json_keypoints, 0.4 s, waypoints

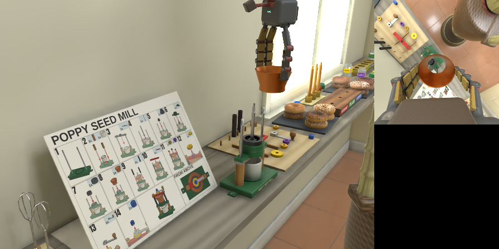R 232 368 352, 0 0 -100, -94 -34 0, 95. Base. Camera -717 544 564, 93 5 -36, 6 -100 -1
{"arm": {"points": [232.0, 368.2, 472.2, 286.5, 388.1, 352.4, 178.1, 348.7, 352.0]}, "base": [0.0, 0.0, 0.000]}

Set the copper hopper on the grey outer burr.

{"arm": {"points": [252.4, 406.3, 455.0, 305.5, 426.1, 335.1, 199.7, 386.7, 334.9]}}
